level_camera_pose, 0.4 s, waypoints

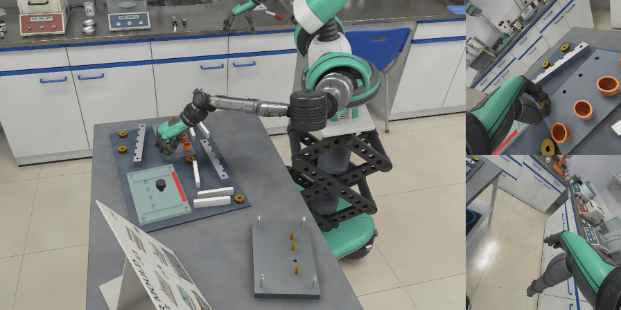R 47 638 1676, 0 100 0, -100 0 2, 96, tips 15 -12 123, 21 106 124, 4 106 125, -13 107 122, -28 104 102. L -188 804 1058, -9 100 -1, 99 9 10, 2, tips 16 -37 123, 24 -53 125, 6 -56 125, -9 -41 59, -20 -37 56. Base. Camera 844, 2 61 79, 100 -3 0
R512659669500600500400500502096t500500500i500500500m500500500r500500500l500500500 L453701514491600499599509510002t500500500i500500500m500500500r500500500l500500500 B500500500

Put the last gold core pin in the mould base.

L456694512491600499599509510000t500489496i498505497m499506497r500500499l500499500
